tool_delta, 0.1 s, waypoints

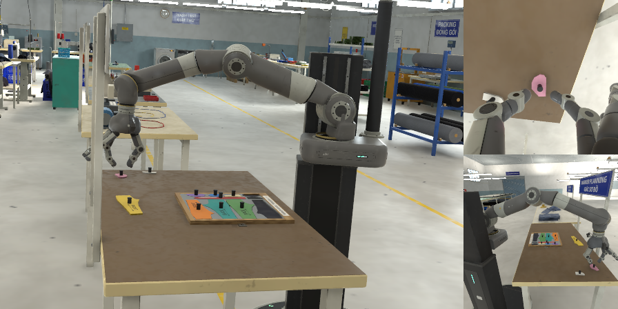R -369 466 2217, -6 100 -3, -92 -6 -38, 36, tips 0 -31 176, 30 125 157, 0 29 178, -30 125 157. Base. Camera 524, 1 19 98, 100 -6 0

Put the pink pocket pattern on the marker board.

R500500500499500499501t500500500i500500500m500500500r500501500 B500500500
